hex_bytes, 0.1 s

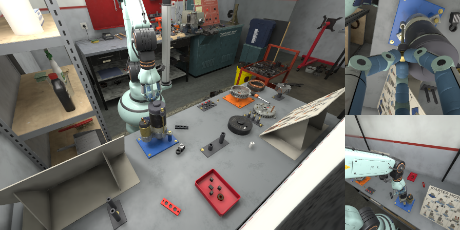R -103 401 602, -1 100 0, 38 0 -92, 6, tips 0 -11 146, 10 5 147, -9 5 146. Base. Camera 658, -1 65 76, 100 1 0

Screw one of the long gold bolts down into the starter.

8057FB8007F67FFAD1FFF800800800800800800800800800800800800
